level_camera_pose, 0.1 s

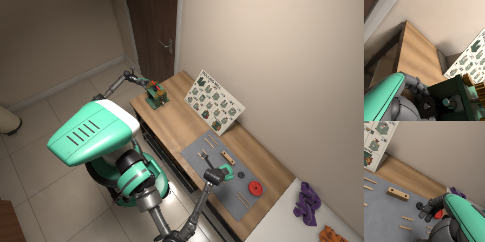R 277 934 180, 0 100 0, 91 0 42, 35, tips 15 22 124, 24 71 126, 7 72 125, -10 40 66, -21 39 60. L -169 1129 871, 59 13 -79, -72 -34 -60, 35, tips 15 -21 124, 23 -72 125, 6 -70 125, -10 -43 56, -22 -42 51. Base. Camera 1187, 7 88 46, 100 -7 0
R569733295500600500591500542035t500500500i500500500m500500500r500500500l500500500 L458782468559513421428466440035t500500500i500500500m500500500r500500500l500500500 B500500500

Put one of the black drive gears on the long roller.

L458782467559513421428466440020t503475493i499512497m500513495l501501501
